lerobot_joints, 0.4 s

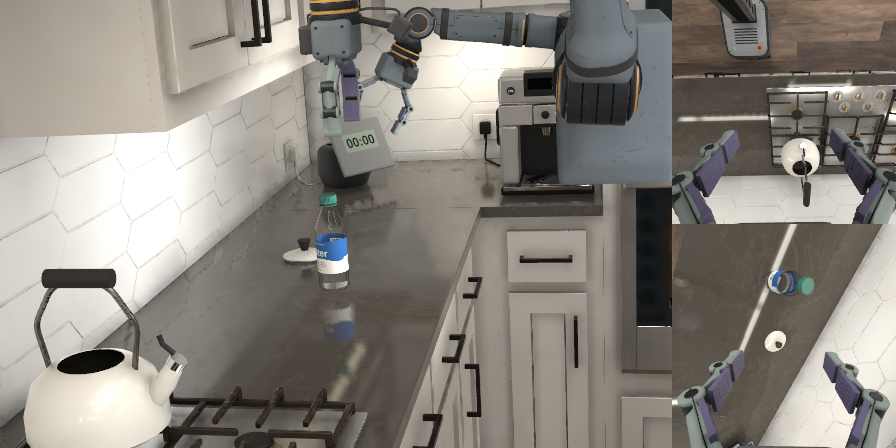R joints 8 91 97 95 -69 70, 529 -482 322, 47 11 -88, 78 41 47, 96. L joints 4 146 109 146 -78 11, 402 337 450, 0 0 -100, 0 100 0, 106. Torso joints 872. Camera 89 1671 678, 23 -94 -25, -97 -22 -8
{"right_j1.pos": 7.9, "right_j2.pos": 90.5, "right_j3.pos": 96.5, "right_j4.pos": 95.0, "right_j5.pos": -69.0, "right_j6.pos": 70.1, "right_grip.pos": 91, "left_j1.pos": 4.3, "left_j2.pos": 146.4, "left_j3.pos": 109.4, "left_j4.pos": 145.6, "left_j5.pos": -78.1, "left_j6.pos": 10.8, "left_grip.pos": 100, "t1.pos": 871.6}

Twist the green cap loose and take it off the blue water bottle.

{"right_j1.pos": 17.7, "right_j2.pos": 65.9, "right_j3.pos": 95.9, "right_j4.pos": 77.9, "right_j5.pos": -75.8, "right_j6.pos": 101.7, "right_grip.pos": 88, "left_j1.pos": 4.2, "left_j2.pos": 146.3, "left_j3.pos": 109.5, "left_j4.pos": 145.5, "left_j5.pos": -78.0, "left_j6.pos": 10.9, "left_grip.pos": 100, "t1.pos": 872.9}
